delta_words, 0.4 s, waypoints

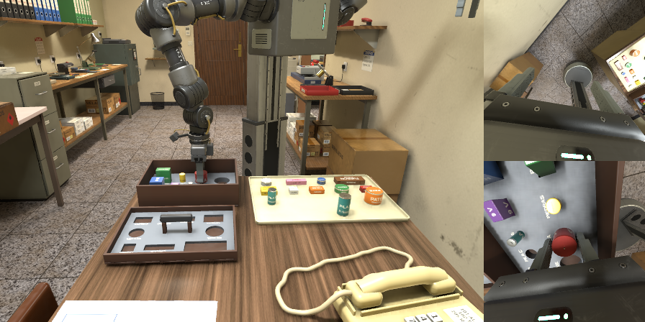R -137 443 964, 0 100 0, -5 0 100, 47. L 817 -78 1254, 0 100 0, -80 0 -60, 110. Base. Camera 489, 0 37 93, 100 0 0

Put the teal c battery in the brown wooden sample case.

R up 7 near 1 tipaway 0 open 5 L right 0 B500500500
